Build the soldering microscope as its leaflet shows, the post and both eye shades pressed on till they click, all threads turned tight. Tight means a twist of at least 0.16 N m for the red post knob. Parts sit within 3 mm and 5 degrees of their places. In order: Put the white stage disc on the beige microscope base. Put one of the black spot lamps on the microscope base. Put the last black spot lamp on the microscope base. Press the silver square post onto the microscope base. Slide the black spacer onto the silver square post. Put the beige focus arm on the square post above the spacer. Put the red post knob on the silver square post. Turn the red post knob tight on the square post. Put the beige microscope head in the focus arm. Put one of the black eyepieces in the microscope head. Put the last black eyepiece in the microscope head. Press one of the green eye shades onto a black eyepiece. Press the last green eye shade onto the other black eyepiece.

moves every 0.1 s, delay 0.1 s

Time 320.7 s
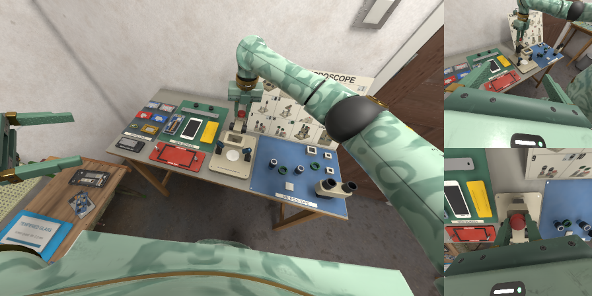C555 R521599357500600500598500482030e566548300 L428555297576538552553510416110e384580212

R500499500499554500500
R501499500499553500500
R501499500499553500500
R501499500499553500500
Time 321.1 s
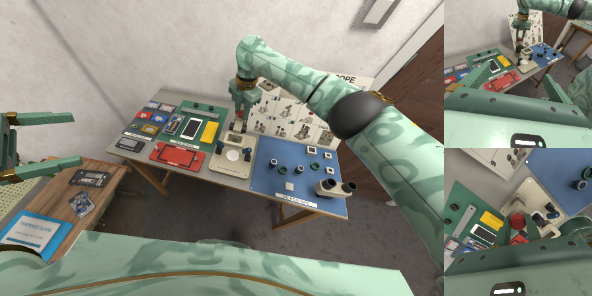C555 R521599357501600501555500416030e566546300 L428555297576538552553510416110e384580212

R501499500499553501500
R501499500499551501500e501490501
R501499500499538501500
R501499500499526500500
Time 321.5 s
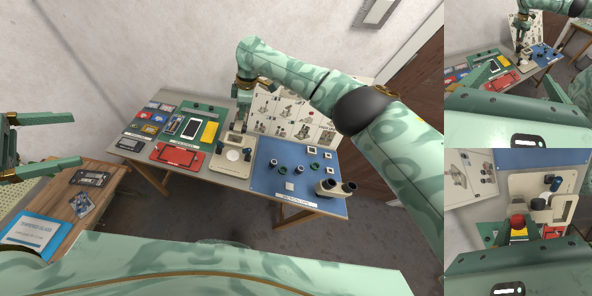C555 R521600357501600501480501402030e567543300 L428555297576538552553510416110e384581212

R501499500499520500500
R501499499499517501500
R500500500500498500500
hold
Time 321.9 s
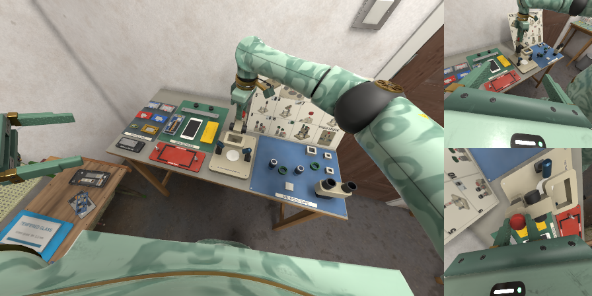C555 R521600357501600501449501414030e567541300 L428555297576538552553510416110e384581212

hold
hold
hold
R500499500500505500500
R500499500500511500500
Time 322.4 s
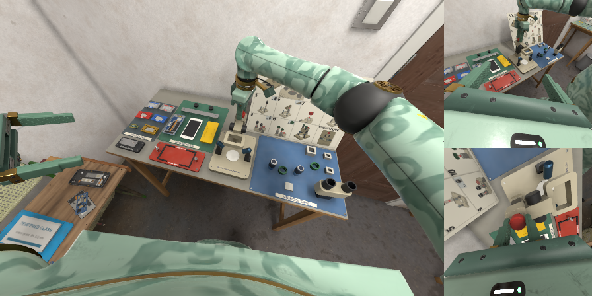C555 R521600357501600501455502411030e567542301 L428555297576538552553510416110e384581212

R500499500500514500500
R500499500500514501500
R500499500500509501500
R500499500500504500500
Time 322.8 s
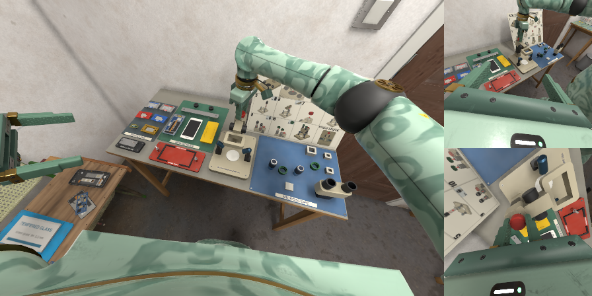C555 R521600357501600501440502420030e567541301 L428555297576538552553510416110e384581212

hold
hold
R500499500500501501511
hold
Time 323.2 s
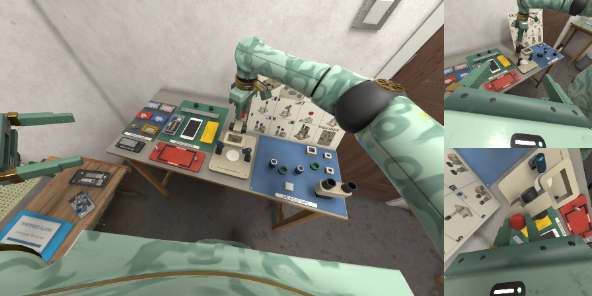C555 R521600357501600501438502422030e567541301 L428555297576538552553510416110e384581212

hold
R500500499
hold
hold
R500500500
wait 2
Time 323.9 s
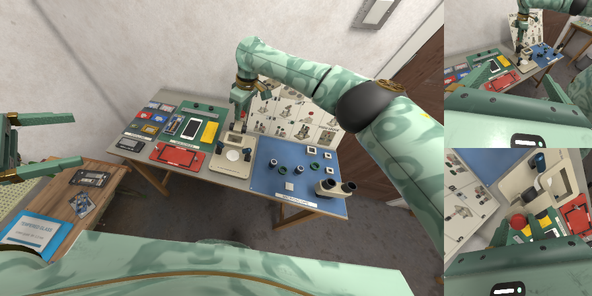C555 R521600357500600501437501422041e567541300 L428555297576538552553510416110e384581212

R500487499500499500500
R503476496500497499505
R516479486501488498500
R529489475501478497512
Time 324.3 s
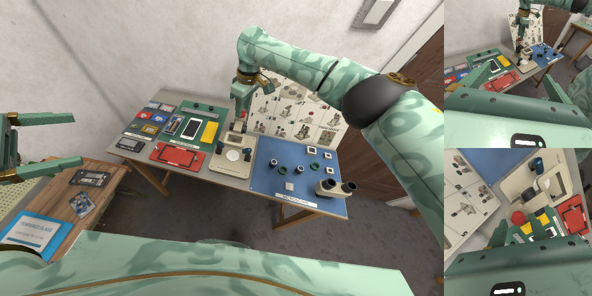C555 R522594356501600502441502420046e568538301 L428555297576538552553510416110e384581212

R539498468501472496500
R542505465501469495508
R543508463501467495500
R543509463501467495508
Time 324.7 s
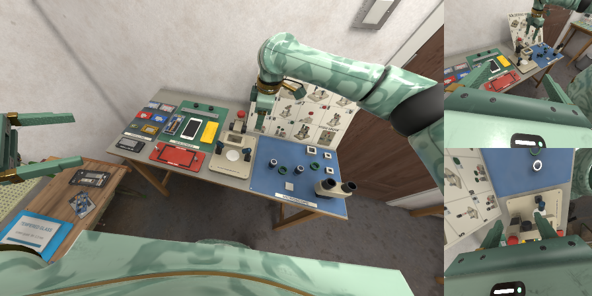C555 R538594342506600505479507402066e589539296 L428555297576538552553510416110e384581212

R542509464501468495500
R542509464501468494508
R542509464501468494500
R543509463501468495508
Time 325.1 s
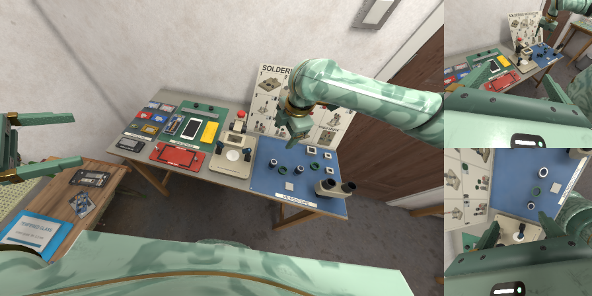C555 R556597326509599511528508404082e610544283 L428555297576538552553510416110e384581212

R542508464501468495500
R542509464501468494508
R542509464501468494500
R541508464501468495512
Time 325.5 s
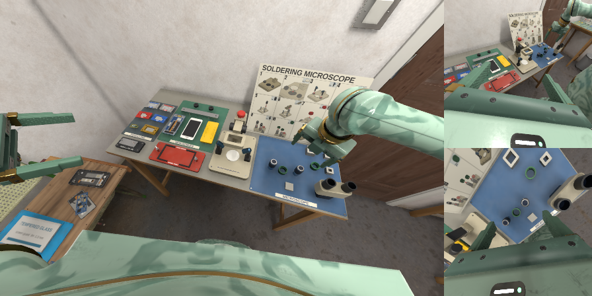C555 R574601311509598518570507429098e627548263 L428555297576538552553510416110e384581212

R541509464501468495500
R540511465501469495500
R534516470501473495500
R527522476501478496500
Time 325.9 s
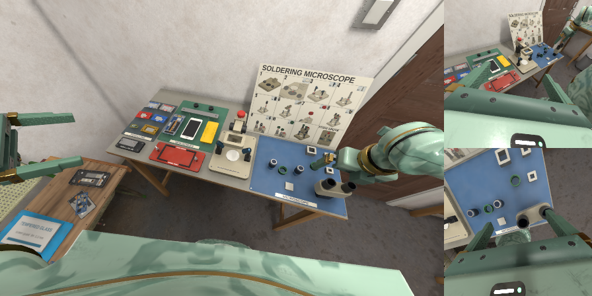C555 R591605295506597523595502468110e638543235 L428555297576538552553510416110e384581212

R516521486501487498500
R506516495
R501510499
R499506500
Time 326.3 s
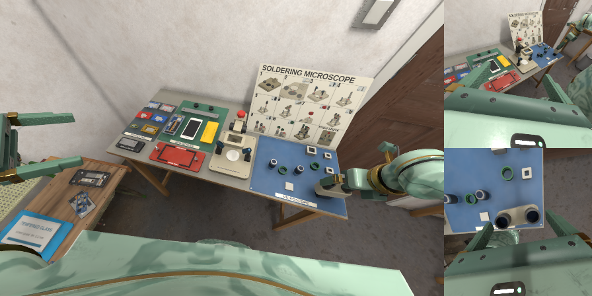C555 R597614290504597525599500484110e640538224 L428555297576538552553510416110e384581212

hold
R500501500
hold
hold
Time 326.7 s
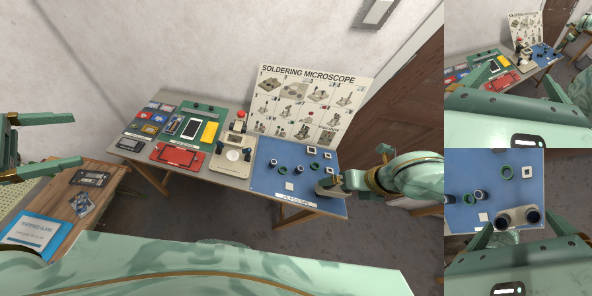C555 R597615290504597525599500483110e639539224 L428555297576538552553510416110e384581212

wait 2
R500508502
R500517503499500500500
R500521504499501500500
R501521504
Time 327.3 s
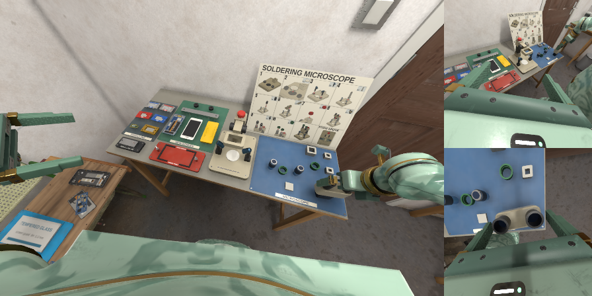C555 R597618291504597524599500483110e639541226 L428555297576538552553510416110e384581212

R501517503
R501512502
R500506501
hold
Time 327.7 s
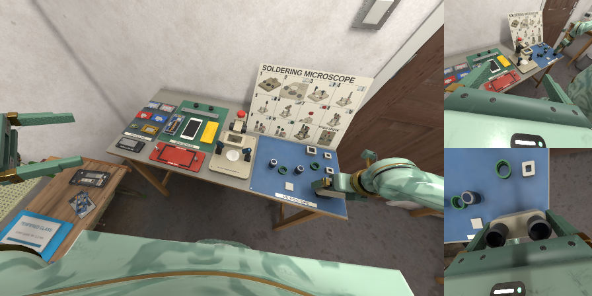C555 R597626292505597524598500483110e639545229 L428555297576538552553510416110e384581212

hold
R500499499500500500460
R500500499500500500460
R500500500500500500460
hold
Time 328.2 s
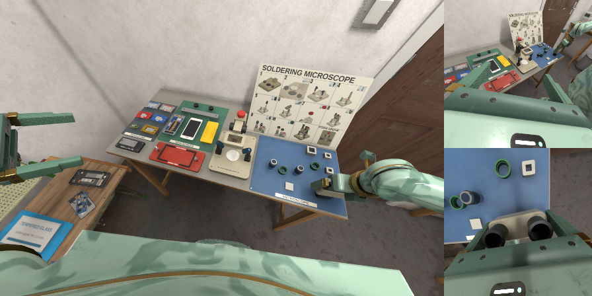C555 R597627292505597524598500483110e639545229 L428555297576538552553510416110e384581212

R500499500500500500460
R500499500500500500490
R500499500500500500490
R500499500500500500490
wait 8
R499488500
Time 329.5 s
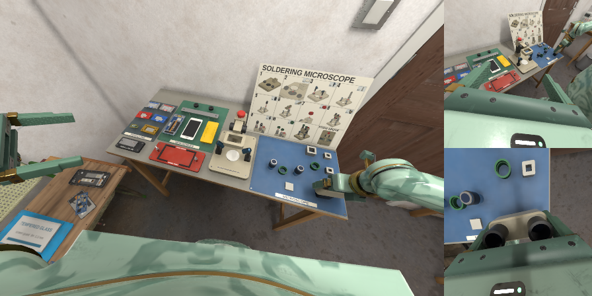C555 R597627292505597524598500483098e639545229 L428555297576538552553510416110e384581212

R496477502
R487470507
R476467512
R466469516e493510532
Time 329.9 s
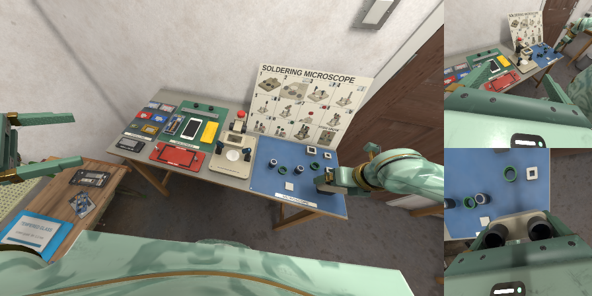C555 R593617294505597524598499482098e639544230 L428555297576538552553510416110e384581212

R459473520501501500500e489511544
R456477522501502500500
R456480521
R455482521501501500500
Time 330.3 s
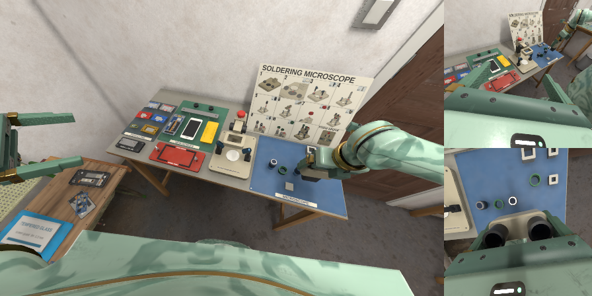C555 R576607303506597525598499480098e634548247 L428555297576538552553510416110e384581212

R455482522501502500500
R455482522
R455481521501501501500
R455481521501502501500
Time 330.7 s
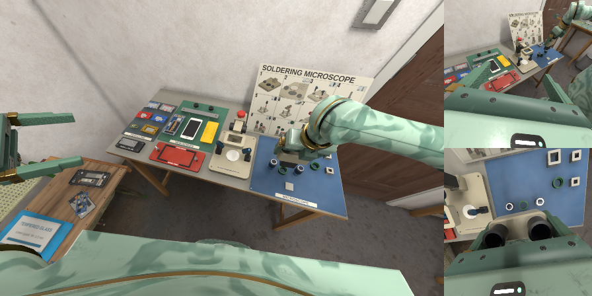C555 R557599313507597525598499478098e622550269 L428555297576538552553510416110e384581212

R456481521
R455481521501501500500
R456482521501501500500
R456482521501502501500
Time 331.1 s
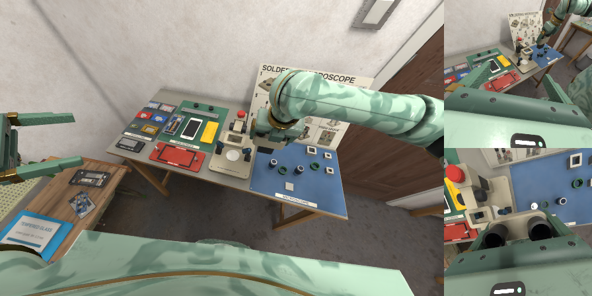C555 R537592323508596526597499476098e605545287 L428555297576538552553510416110e384581212

R456484520
R459489519501501500500e457495517
R464494517501501500500
R478501510
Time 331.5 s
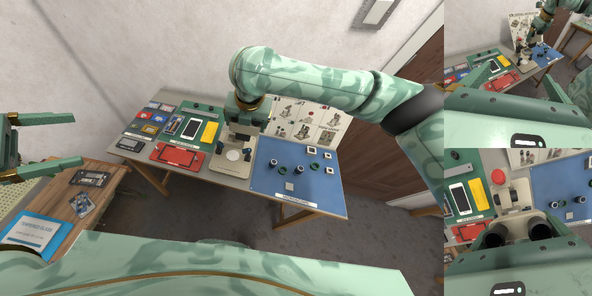C555 R519587332509596526596499473098e586540297 L428555297576538552553510416110e384581212

R491506504
R499506501
R500503501
R499501500
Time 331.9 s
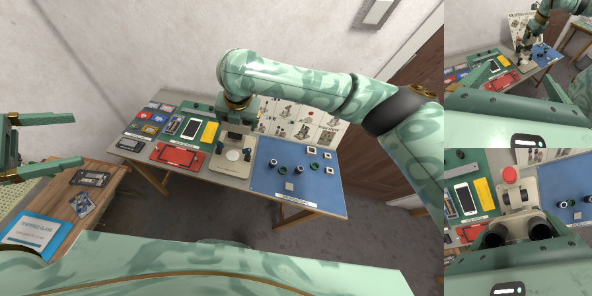C555 R514590334508596527596499473098e579542298 L428555297576538552553510416110e384581212

hold
hold
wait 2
R500499499
R500501499
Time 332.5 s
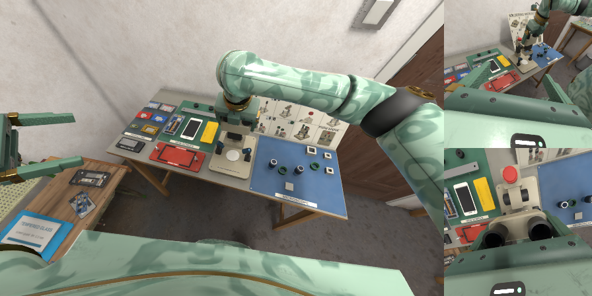C555 R514590334508596527596499473098e579543298 L428555297576538552553510416110e384581212

R501502499500501499500
R501503499
R500503499
R500504499
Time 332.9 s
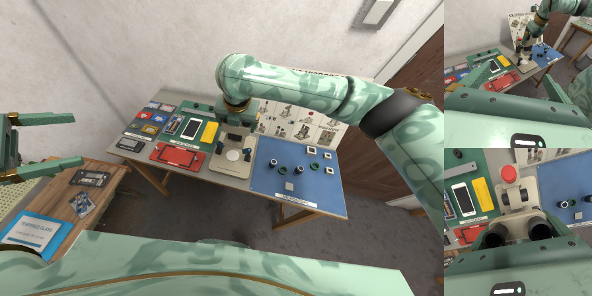C555 R514592334509596527596499472098e578544298 L428555297576538552553510416110e384581212

R500504499
R500503499
R500503499
R500502500501500500500
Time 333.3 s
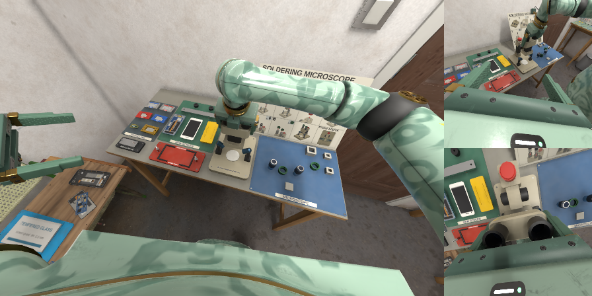C555 R514594334509596527596499473098e578545298 L428555297576538552553510416110e384581212

hold
hold
R501506500
R501514500
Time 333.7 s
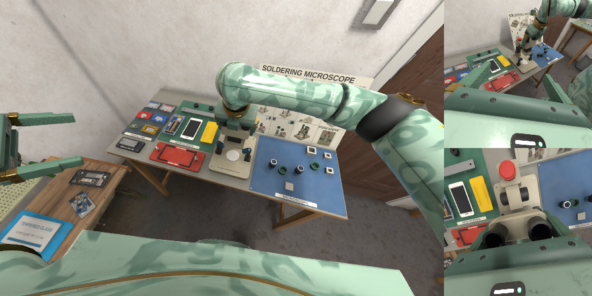C555 R514595334509596527596499472098e578546298 L428555297576538552553510416110e384581212

R501517500
R500514501
R500510501
R501506501
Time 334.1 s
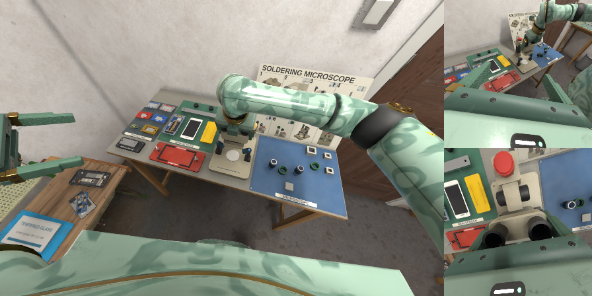C555 R514602334509596527596499472098e578551297 L428555297576538552553510416110e384581212

hold
hold
hold
R501499501501500500510
hold
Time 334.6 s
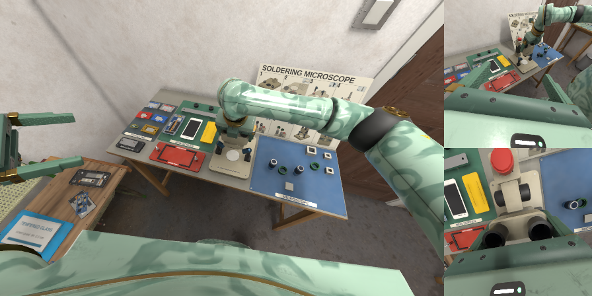C555 R514604334509596527596499472098e578552297 L428555297576538552553510416110e384581212

hold
hold
hold
hold
hold
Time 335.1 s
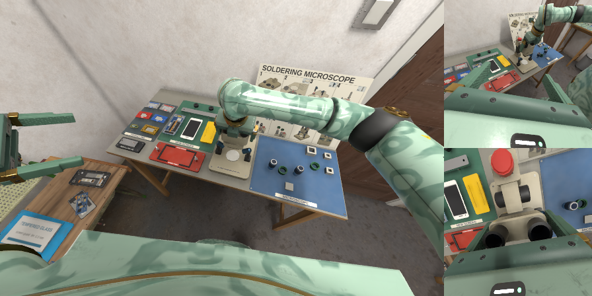C555 R514604335509596528596499472108e578552297 L428555297576538552553510416110e384581212

hold
R500500499
hold
R500500499
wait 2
R499488497
R499476494
R499465492501499500500
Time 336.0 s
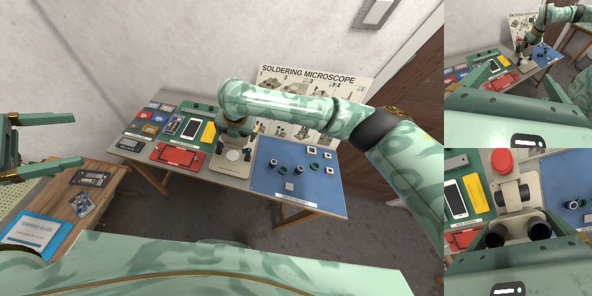C555 R514602334509596527596499473108e578551297 L428555297576538552553510416110e384581212

R502461490502497499491
R517466488508490499500e525484496
R533478486514483499484e546502485
R544490486517479499500e558518473
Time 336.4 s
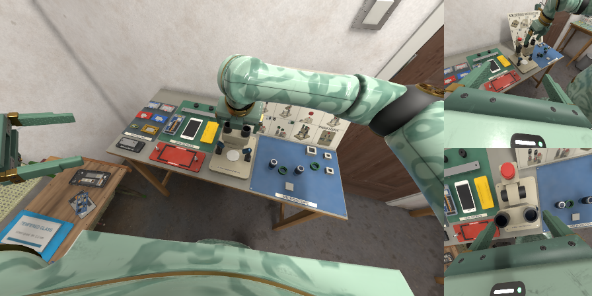C555 R517587330507594534598500479099e584541297 L428555297576538552553510416110e385581212

R545502486518478500500
R541517487517480500500
R536528488515482501496
R531535489513484502500
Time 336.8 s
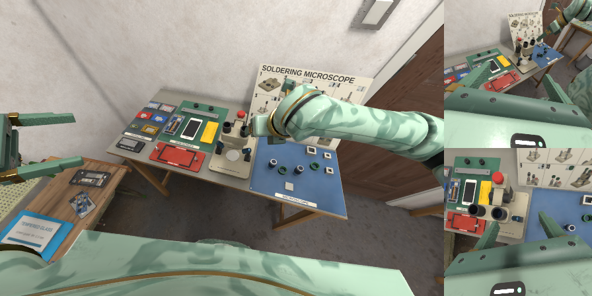C555 R534588324492582556599502511083e609554281 L428555297576538552553510416110e384581212

R527538490512487502480
R524541491511488502500
R522542492510488503492
R521540492509488503500
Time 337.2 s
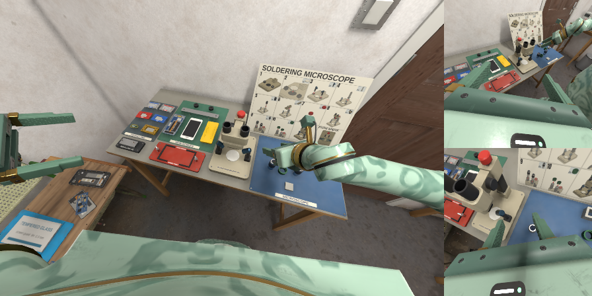C555 R546604319477571567595501532059e626563255 L428555297576538552553510416110e384581212

R520536492508490503496
R514526494506493502500
R508515496504496501500
R504508498502498501500
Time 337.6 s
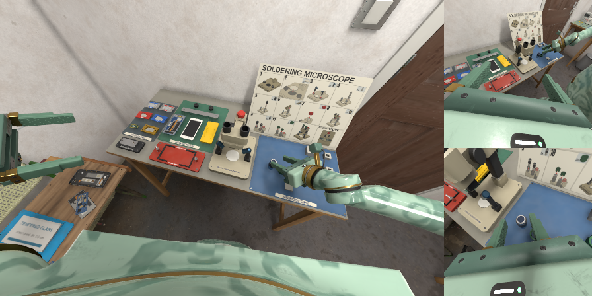C555 R554619316464562570589500546047e632562241 L428555297576538552553510416110e384581212

R502505499
R501502500500499500500
hold
hold
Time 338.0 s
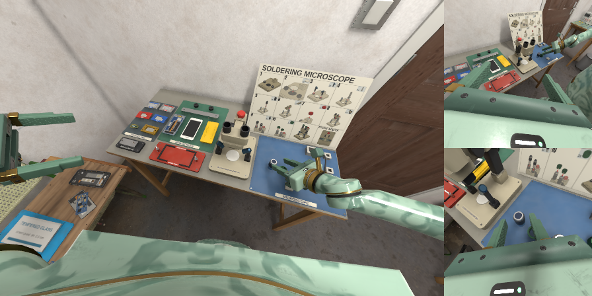C555 R555622315462560570588500548047e632562239 L428555297576538552553510416110e384581212

hold
R498506504
R495513509
R493517512500499501500
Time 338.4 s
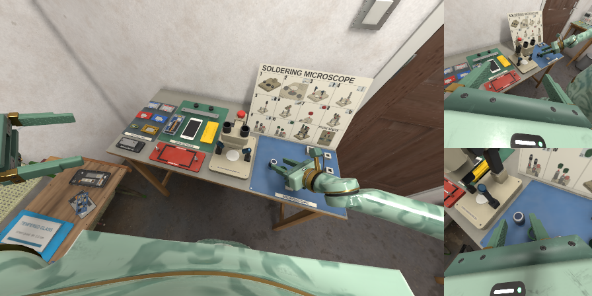C555 R555624317461560570587500549047e632563240 L428555297576538552553510416110e384581212

R493517512
R495514509
R496509506
R498505503
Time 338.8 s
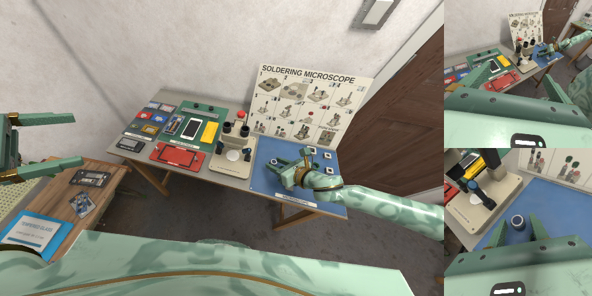C555 R552631321460560569587501549047e628568244 L428555297576538552553510416110e384581212

hold
R500500500
R500499500500500500460
R500499500500500500460
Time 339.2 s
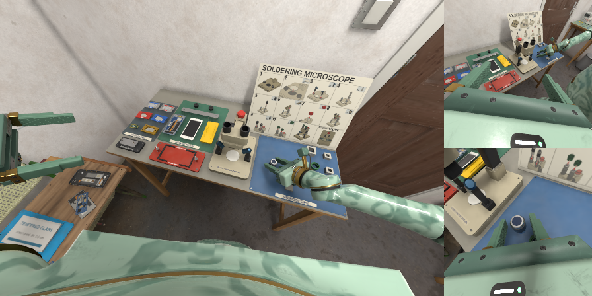C555 R551631322460560569587501549047e627569245 L428555297576538552553510416110e384581212

R500499500500500500461
hold
hold
R500500499
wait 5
R499488500
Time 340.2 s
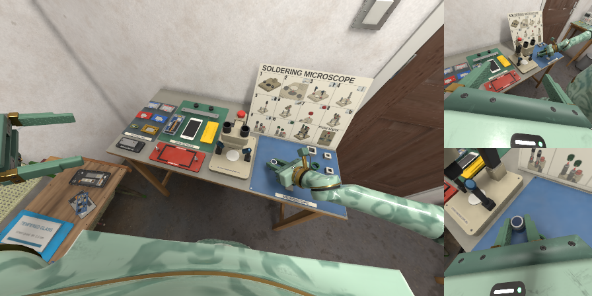C555 R551631322460560569587501549027e627569244 L428555297576538552553510416110e384581212

R498476501
R493466506
R487461511
R483455515
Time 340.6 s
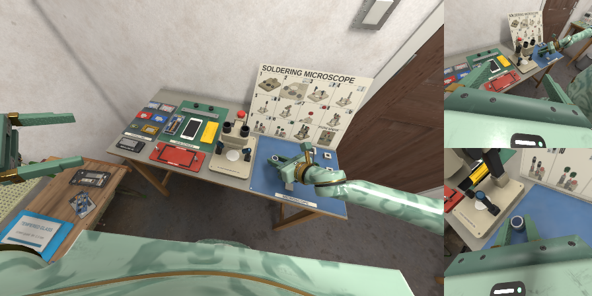C555 R550623323460560569587501549027e629565246 L428555297576538552553510416110e384581212

R481453516
R480451516501500500500
R480452516
R478453516
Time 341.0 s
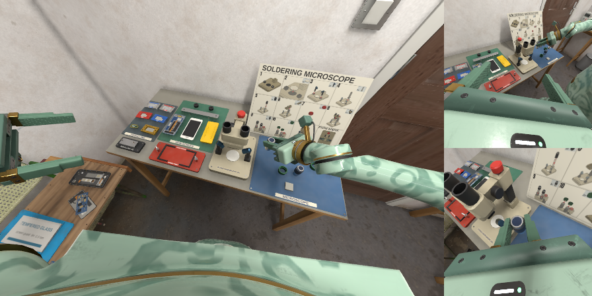C555 R542602330461560570587500549027e627560257 L428555297576538552553510416110e384581212

R475455516
R469460516
R463466516501500501500
R456473512
